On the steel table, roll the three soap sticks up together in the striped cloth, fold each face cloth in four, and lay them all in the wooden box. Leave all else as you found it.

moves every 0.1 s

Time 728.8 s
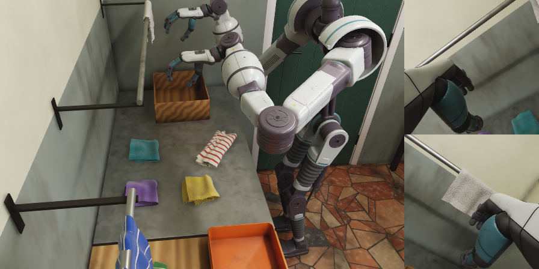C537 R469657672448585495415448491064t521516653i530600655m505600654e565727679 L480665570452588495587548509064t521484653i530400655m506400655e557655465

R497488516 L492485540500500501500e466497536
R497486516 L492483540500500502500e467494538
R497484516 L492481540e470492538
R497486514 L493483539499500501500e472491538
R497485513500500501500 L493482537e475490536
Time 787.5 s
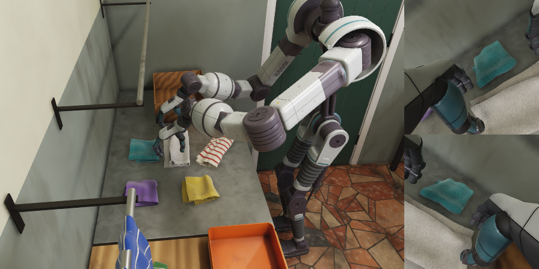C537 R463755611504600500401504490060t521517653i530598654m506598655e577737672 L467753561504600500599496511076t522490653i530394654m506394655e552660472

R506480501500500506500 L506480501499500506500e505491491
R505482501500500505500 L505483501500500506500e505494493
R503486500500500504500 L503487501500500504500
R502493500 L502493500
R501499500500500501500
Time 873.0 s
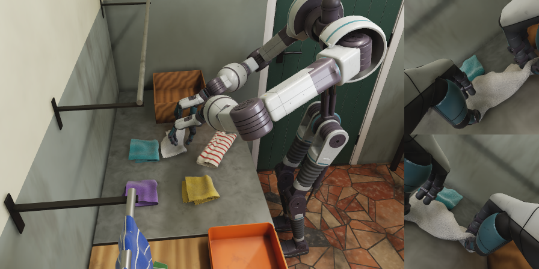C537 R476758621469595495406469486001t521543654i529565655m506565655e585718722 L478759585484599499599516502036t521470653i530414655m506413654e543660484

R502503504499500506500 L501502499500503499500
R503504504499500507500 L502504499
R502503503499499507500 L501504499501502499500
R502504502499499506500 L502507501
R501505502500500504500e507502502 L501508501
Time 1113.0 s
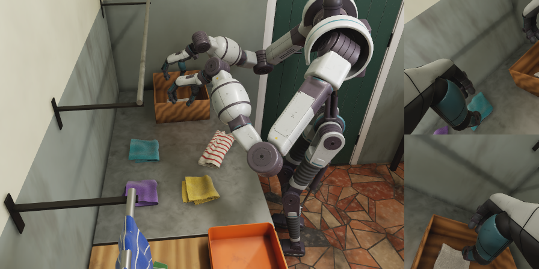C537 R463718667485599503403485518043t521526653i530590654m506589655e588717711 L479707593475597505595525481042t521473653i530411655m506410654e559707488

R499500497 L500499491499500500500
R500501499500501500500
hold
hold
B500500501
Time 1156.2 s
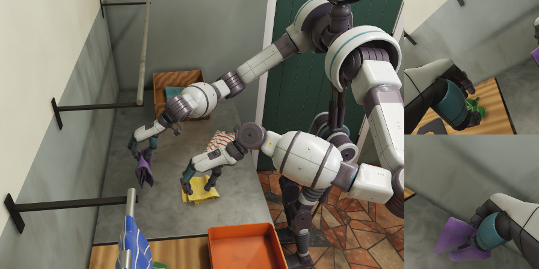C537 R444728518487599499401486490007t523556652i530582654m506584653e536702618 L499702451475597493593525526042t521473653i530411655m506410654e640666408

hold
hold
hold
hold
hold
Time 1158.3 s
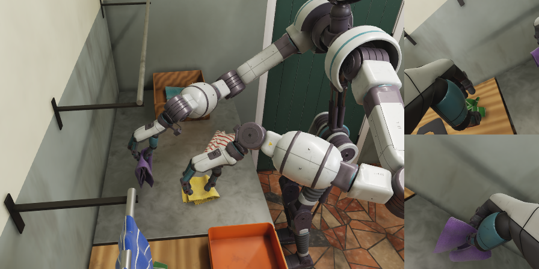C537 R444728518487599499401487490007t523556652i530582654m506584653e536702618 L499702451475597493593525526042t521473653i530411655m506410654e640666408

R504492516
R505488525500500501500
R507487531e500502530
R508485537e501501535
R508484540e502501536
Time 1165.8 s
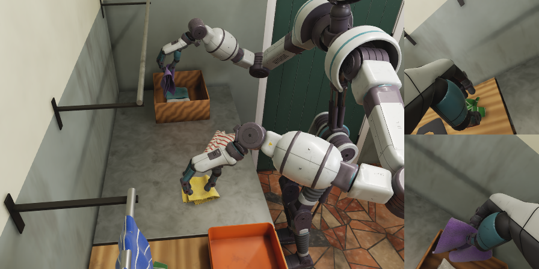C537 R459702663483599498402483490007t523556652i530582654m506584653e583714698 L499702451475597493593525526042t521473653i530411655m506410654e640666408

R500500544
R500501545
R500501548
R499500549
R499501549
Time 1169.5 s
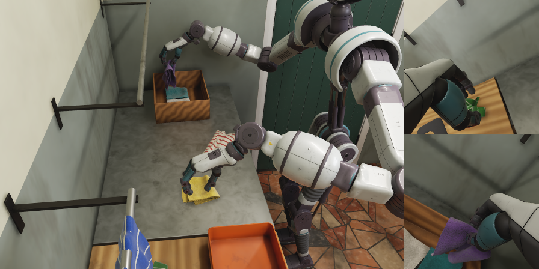C537 R456719710479598498403479491006t523556651i530582654m506584653e597712709 L499702451475597493593525526042t521473653i530411655m506410654e640666408

R495510499500500502500
R494511499500500503500
R492512499500500503500
R491513498500500502500
R491513498500500502500
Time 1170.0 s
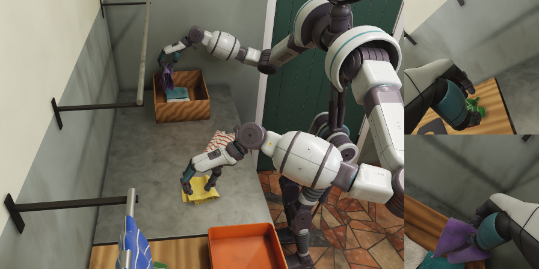C537 R452725710476597498403476491006t523556651i530582654m506584653e596714706 L499702451475597493593525526042t521473653i530411655m506410654e640666408

R492513499500500503500
R492511499
R492510499500500502500
R491509499
R492511499500500501500
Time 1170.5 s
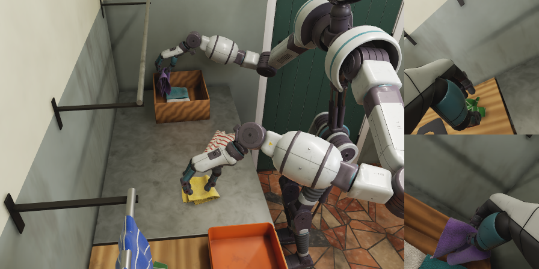C537 R447731709473596498404473491006t523556651i530582654m506584653e594716703 L499702451475597493593525526042t521473653i530411655m506410654e640666408

R491509499
R492509499500500501500
R494507499
R496506500
R497502500
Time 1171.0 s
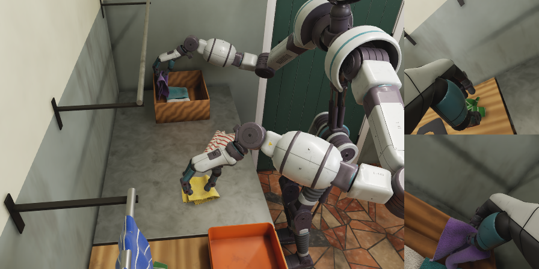C537 R444735709472596497405472491006t523556651i530582654m506584653e592717701 L499702451476597493593525526042t521473653i530411655m506410654e640666408

hold
hold
hold
hold
hold
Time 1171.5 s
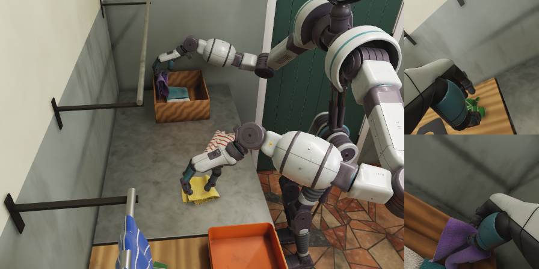C537 R443735709471596498405471491006t523556651i530582654m506584653e592717700 L499702451475597493593525526042t521473653i530411655m506410654e640666408

hold
hold
hold
hold
hold
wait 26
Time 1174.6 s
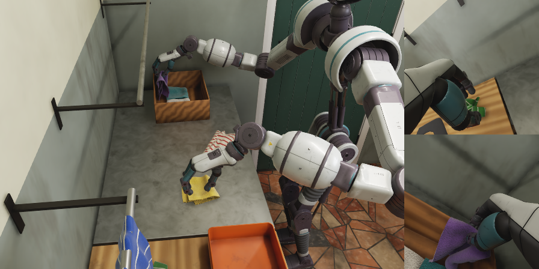C537 R443735709471596498405471491006t523556651i530582654m506584653e592717700 L499702451475597493593525526042t521473653i530411655m506410654e640666408

R503500500e502503498
R506500501
R509500501
R511499502500500499500
R513501501
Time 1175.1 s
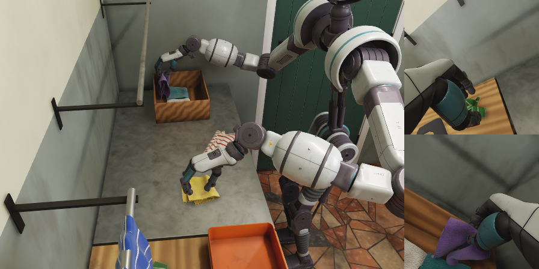C537 R447735709472596498404472491006t523556651i530582654m506584653e595718701 L499702451475597493593525526042t521473653i530411655m506410654e640666408

R513501501
R513502501500500499500
R512502502500500498500
R512504502
R513506501500500498500
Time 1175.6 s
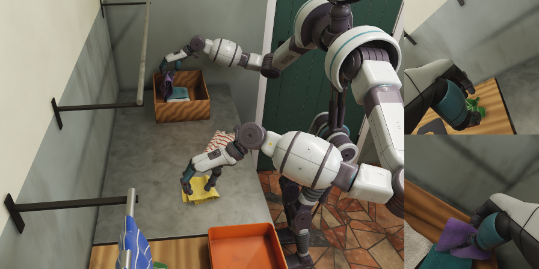C537 R454737710474597498404474491006t523556651i530582654m506584653e601719703 L499702451475597493593525526042t521473653i530411655m506410654e640666408

R514507501500500498500
R513506501500500498500
R512507501500500498500
R512507501500500498500
R512509501500499497500
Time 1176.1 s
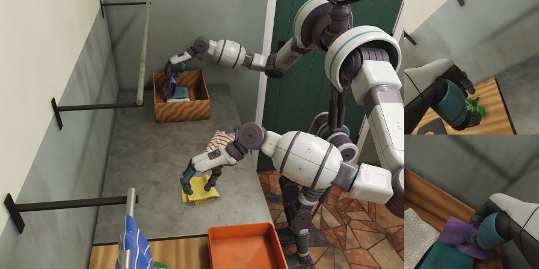C537 R461740710478597498403478491006t523556651i530582654m506584653e607720704 L499702451475597493593525526042t521473653i530411655m506410654e640666408

R511510501500499497500
R510510502500500497500
R510510501500500497500
R509509501500500497500
R509510501500500497500
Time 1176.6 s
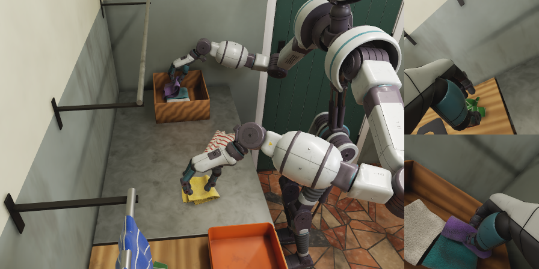C537 R467746711483598498402483490007t523556651i530582654m506584653e610720705 L499702451475597493593525526042t521473653i530411655m506410654e640666408

R509510501501500497500
R508511501
R507511501500500498500
R508513501500500497500
R507512501e504503497
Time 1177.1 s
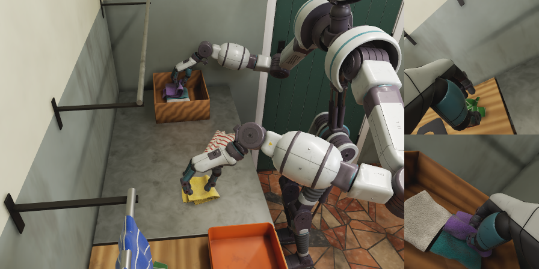C537 R471752712487599499401487490007t523556652i530582654m506584653e614720705 L499702451475597493593525526042t521473653i530411655m506410654e640666408

R507512500500500498500
R506510500500500498500
R505509500500500498500
R504507500
R503506500500500499500
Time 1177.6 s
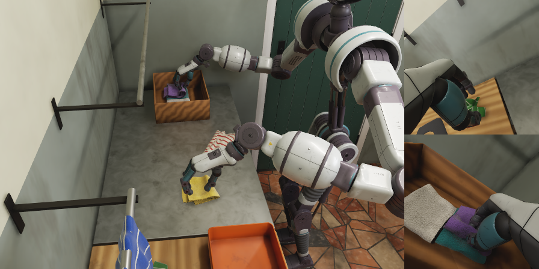C537 R474756712489599499401489490007t523556652i530582654m506584653e616721704 L499702451475597493593525526042t521473653i530411655m506410654e640666408

hold
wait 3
Rt501517492
R501500501t500507497i499490498m500498500
R502500501500500501500t499487501i499500500m500502501
R502500500t499476501i500506500m500505501
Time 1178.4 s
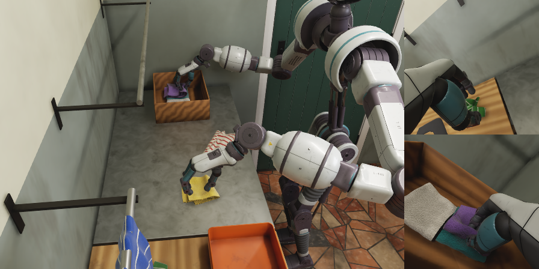C537 R475757712489599499401489490014t522548652i530581654m506584654e616721704 L499702451475597493593525526042t521473653i530411655m506410654e640666408

R502499500500500501500t499474501i500508500m500505501
R502498500500500501500
R503499500500500501500t500493500
R503500500500500501500t500499500
R503499501500500501500t500501500
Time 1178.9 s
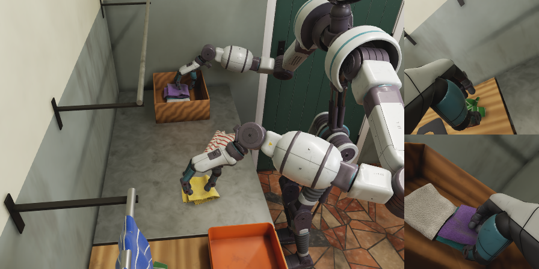C537 R476757712487599499401487490041t521527653i530589654m506588654e619722704 L499702451475597493593525526042t521473653i530411655m506410654e640666408

R504499501i500499500
R504499500
R503498500
R504497501
R505495501500500499500
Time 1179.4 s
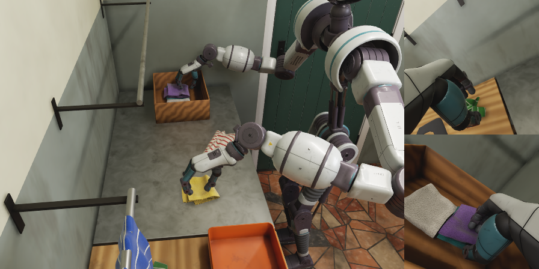C537 R478755712487599499401487490040t521528653i530588654m506588654e621722704 L499702451475597493593525526042t521473653i530411655m506410654e640666408

R505494501
R505492500500500498500
R504492500
R502490500500500498500
R499486499500500498500
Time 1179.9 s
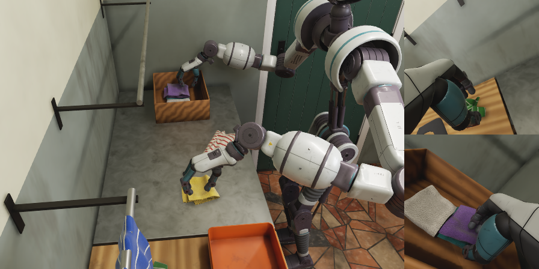C537 R480751712490599499401490490040t521528653i530588654m506588654e621720707 L499702451475597493593525526042t521473653i530411655m506410654e640666408

R496481498500500498500
R494477497500500498500
R493474496500500498500
R492473496
R492474495500500499500
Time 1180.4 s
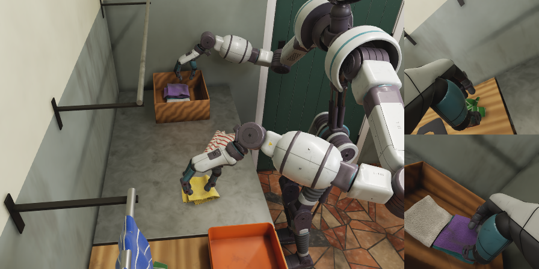C537 R477738711493600499401493490040t521528653i530588654m506588654e615716710 L499702451475597493593525526042t521473653i530411655m506410654e640666408

R492475492e485495502
R491476490
R491480489500500501500
R493484490
R497491494500500501500
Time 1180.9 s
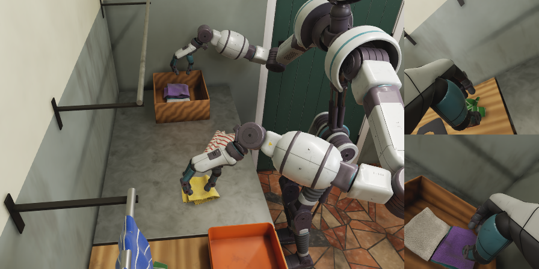C537 R473728705492600499401492490040t521528653i530588654m506588654e609713711 L499702451476597493593525526042t521473653i530411655m506410654e640666408

hold
hold
hold
R500497491
R502494481500500501500
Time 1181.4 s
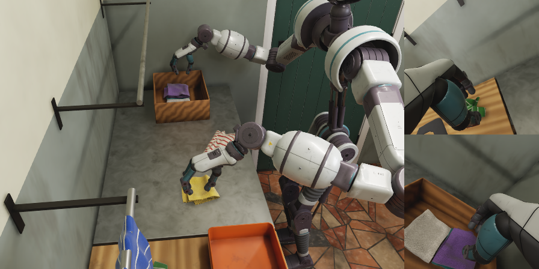C537 R473726703492600499401492490040t521528653i530588654m506588654e609714711 L499702452475597493593525526042t521473653i530411655m506410654e640666408

R503491471500500502500
R505490464
R506490459500500501500
R506491457499500502500
R505495456
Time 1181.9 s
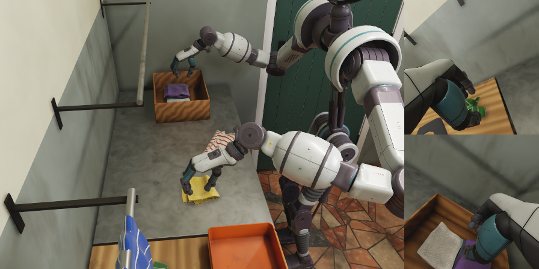C537 R475722683488599499401488491040t521528653i530588654m506588654e609718707 L499702451476597493593525526042t521473653i530411655m506410654e640666408

R505498457e495512484
R506500456e494513483
R507501455
R507502453
R507500451500500501500
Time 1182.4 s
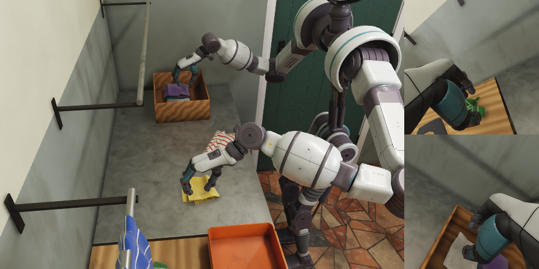C537 R479722659488599499401488491040t521528653i530588654m506588654e605724698 L499702451475597493593525526042t521473653i530411655m506410654e640666408

R508502450
R509503449
R509503448
R509503447
R509503447
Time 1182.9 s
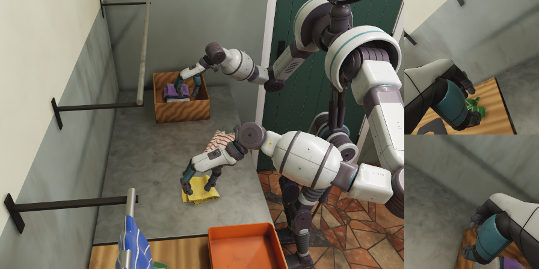C537 R484723632487599499401487491040t521528653i530588654m506588654e601731686 L499702451476597493593525526042t521473653i530411655m506410654e640666408

R509503447
R510504447500499500500e492514467
R510504447
R510504449
R510504449500500501500
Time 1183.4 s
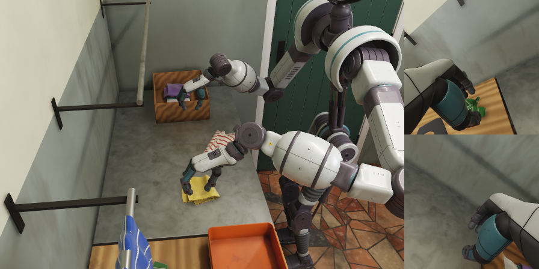C537 R489725604487599499401487490040t521528653i530588654m506588654e596737669 L499702451476597493593525526042t521473653i530411655m506410654e640666408

R511505449
R512506449
R513506449
R514507447
R515509446e498506469
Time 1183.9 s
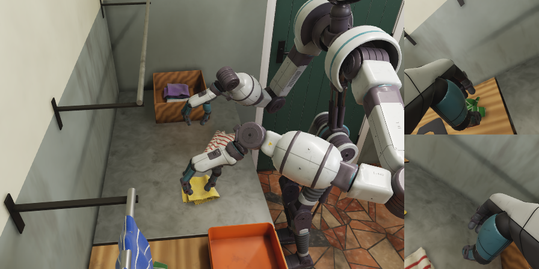C537 R496729576486599499401486490040t521528653i530588654m506589654e594742650 L499702451476597493593525526042t521473653i530411655m506410654e640666408

R515510446499500501500e490500482
R516511447e488498486
R516512448e481495490
R516513449e474490494
R515514451e481493487
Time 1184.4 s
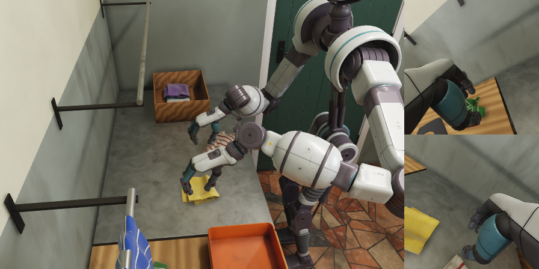C537 R504735549485599499402485491040t521528653i530588654m506588654e586740642 L499702451476597493593525526042t521473653i530411655m506410654e640666408

R515514454500499500500e495500475
R515515457e503505470
R513515461e505505473
R511515465e506503476
R509516470e506502480
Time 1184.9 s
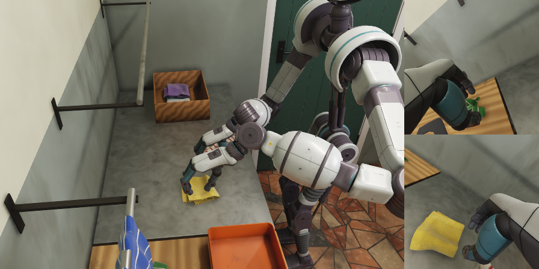C537 R511743528485599499402485490040t521528653i530588654m506589654e586741628 L499702451475597493593526526042t521473653i530411655m506410654e640666408

R508520473e507503484
R508522475e508503486
R507522478e508503488
R505520482e507502491
R504517488e506502495
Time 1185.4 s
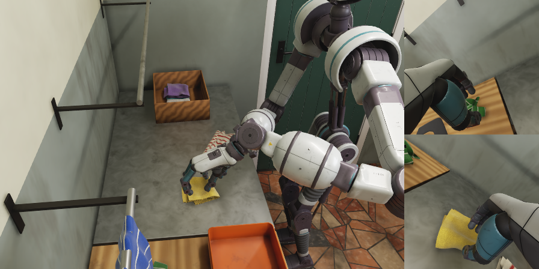C537 R514754516485599499402485490040t521528653i530588654m506589654e589743620 L499702451476597493593525526042t521473653i530411655m506410654e640666408

R501507494
R501503498
hold
hold
R498502500
R497505500
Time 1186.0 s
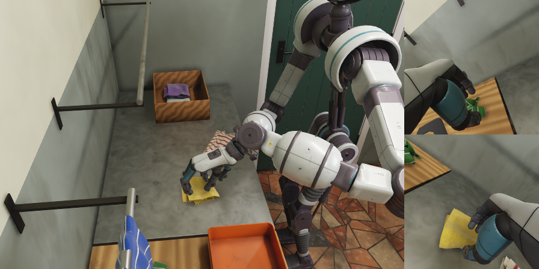C537 R514756515485599499402485490040t521528653i530588654m506589654e590743620 L499702451475597493593525526042t521473653i530411655m506410654e640666408

R496508501
R496510501
R496511500
R496511500
R496510500
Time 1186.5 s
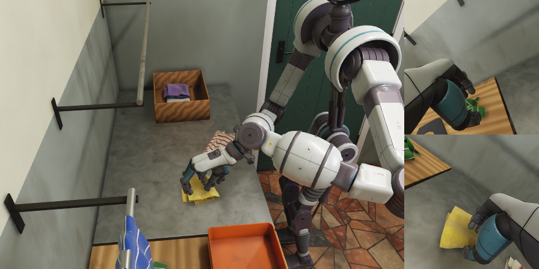C537 R512761515485599499402485490040t521528653i530588654m506589654e590743620 L499702451475597493593525526042t521473653i530411655m506410654e640666408

R497510500
R498511500
R498512500
R498511500e499500503
R498510500e499500503
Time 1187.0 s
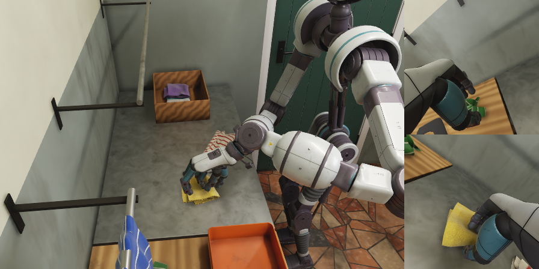C537 R511766515485599499402485490040t521528653i530588654m506588654e591743621 L499702451475597493593525526042t521473653i530411655m506410654e640666408

R499508500e500500502
R499506500
R499504500
hold
Ri500502501
hold
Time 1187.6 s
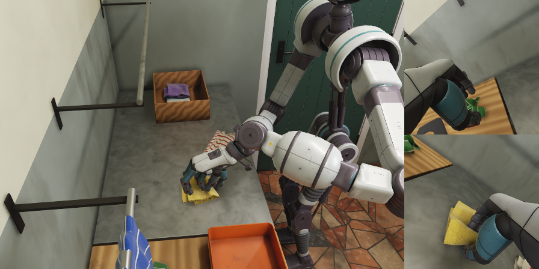C537 R511768515485599499402485490040t521528653i530587655m506588654e591743622 L499702451475597493593525526042t521473653i530411655m506410654e640666408

Rt500501500i500500501m500499501
Rt500505500i500496500m500496500
Ri500495500m500496500
Rt500504500i500494500m500495500
Rt500504500i500494500m500496500
Ri500493499m500496500
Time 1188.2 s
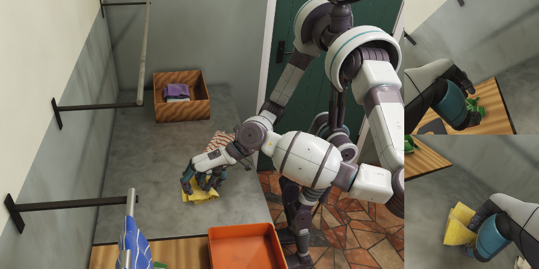C537 R510768515484599498402484490029t522533653i530582655m506583654e591743622 L499702451476597493593525526042t521473653i530411655m506410654e640666408

Rt500504500i500493499m500495500
Rt500504500i500493499
Rt500504500i500499500m500496500
Rt500505500m500495500
Rt500505500
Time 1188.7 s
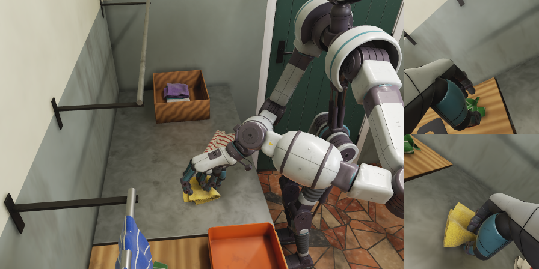C537 R510768515484599498402484490022t521537654i530579655m506579655e591743622 L499702451475597493593525526042t521473653i530411655m506410654e640666408

Rt500506500m500495500
Rt500506500m500501500
Rt501506500m500501500
Rt501507500
Rt501508499
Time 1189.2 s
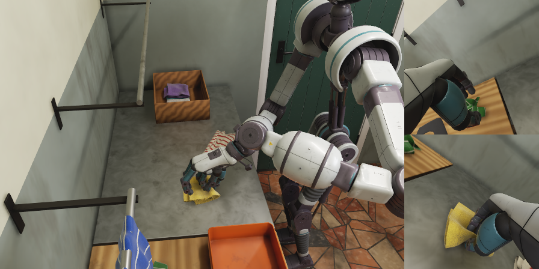C537 R511768515485599499402484490016t520542654i530580655m506578655e591743622 L500702451475597493593525526042t521473653i530411655m506410654e640666408

Rt501506498i500496499m500498499
Rt502514495i500489497m500495498
Rt503522492i500484495m500492497
Rt503523492i500484495m500491498
hold
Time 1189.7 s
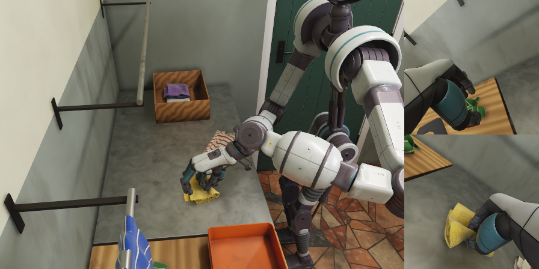C537 R510768515485599499402484490007t521549653i530577654m506577654e591743622 L499702451475597493593525526042t521473653i530411655m506410654e640666408

hold
Ri499485495
Rm501492497
hold
Rt503521491
R501502500
R500500500
R499497500m500492497
R498494500
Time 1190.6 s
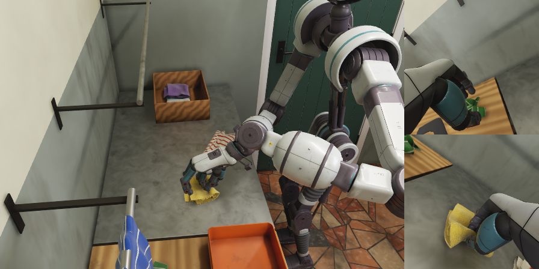C537 R510767515485599499402485490007t521549652i530576654m506576654e591743621 L499702451475597493593525526042t521473653i530411655m506410654e640666408

R497492500500500499500
R496490500
R496488500500500499500
R497487500
R497487500500500499500
